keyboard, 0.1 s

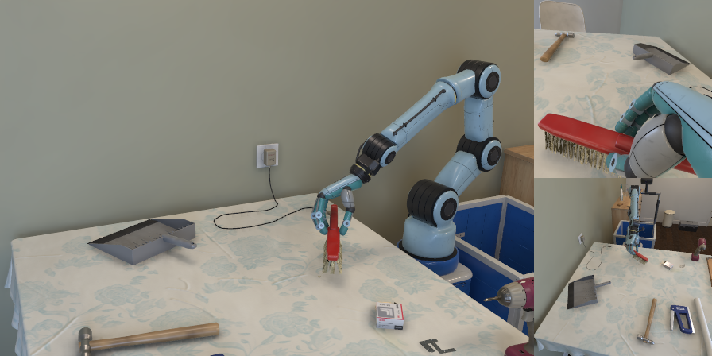R 195 712 1593, -3 91 -42, -99 1 10, 30, tips 18 31 147, 24 79 149, 5 79 148, -15 74 145, -33 76 130. Camera 815, 0 33 94, 100 -1 0

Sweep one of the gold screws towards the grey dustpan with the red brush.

> w1 q2 x15
